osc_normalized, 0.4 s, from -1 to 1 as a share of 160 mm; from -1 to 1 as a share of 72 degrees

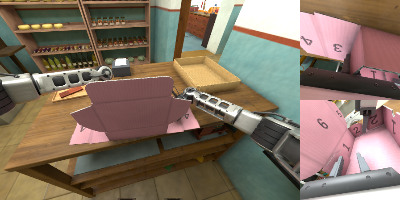R 403 -18 39, -54 81 -24, 82 43 -38, 40. L 405 168 24, -53 -8 -84, 16 -99 0, 3. Base. Head 0 43. Camera 122 0 426, 73 0 -68, 0 -100 0

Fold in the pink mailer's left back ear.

[0.090, -0.100, 0.037, -0.013, -0.007, -0.082, 0.99, 0.000, 0.000, 0.000, 0.000, 0.000, 0.000, 1.00, 0.000, 0.000, 0.000, 0.000, 0.000]
